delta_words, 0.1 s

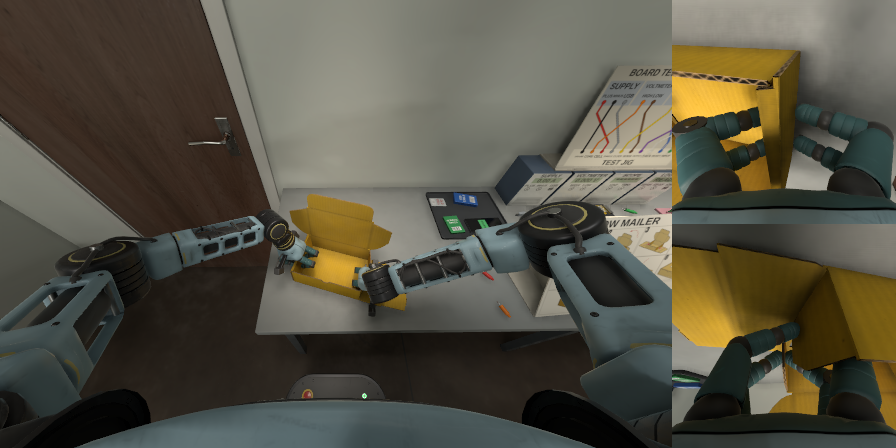R 106 658 302, 4 88 47, -99 -1 10, 0, tips 19 8 121, 19 21 130, -19 7 124, -19 -7 124. L -108 668 359, 26 97 3, -93 24 28, 16, tips 19 17 109, 19 -15 107, -19 -13 108, -19 18 109. Base. Head 0 52. Camera 1454, 0 79 62, 100 0 0

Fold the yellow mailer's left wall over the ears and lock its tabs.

R right 1 down 5 away 1 tipright 1t500510492i500479492m500490495r500510495 L left 1 down 1 away 1 tipaway 0 close 2t500495500i500498502m500500501r500495500 B500500500 E500500
